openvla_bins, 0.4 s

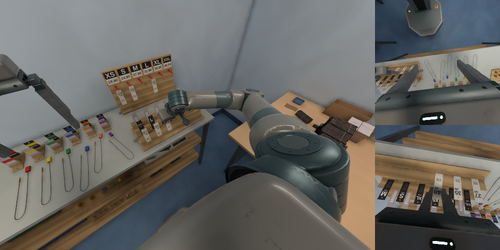R -115 -28 720, -30 25 92, -81 44 -39, 27. L -354 26 303, 0 66 75, -80 45 -39, 128. Base. Camera 619, 0 -66 -75

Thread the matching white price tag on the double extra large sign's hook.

119 76 90 128 128 128 49 128 128 128 128 128 128 255 128 128 128
